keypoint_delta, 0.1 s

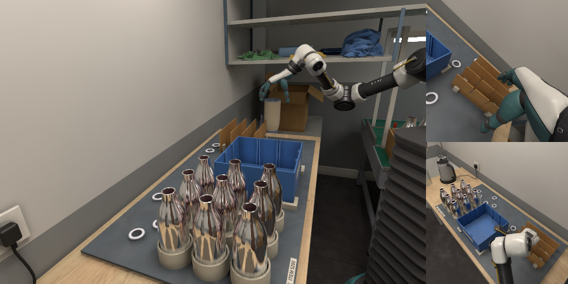R 267 250 1154, -9 100 2, -96 -9 25, 96, tips 15 -12 123, 21 106 124, 4 106 125, -13 107 122, -28 104 102. Base. Camera 1409, -2 36 93, 100 5 0

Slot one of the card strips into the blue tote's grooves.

R500500499 B475471543
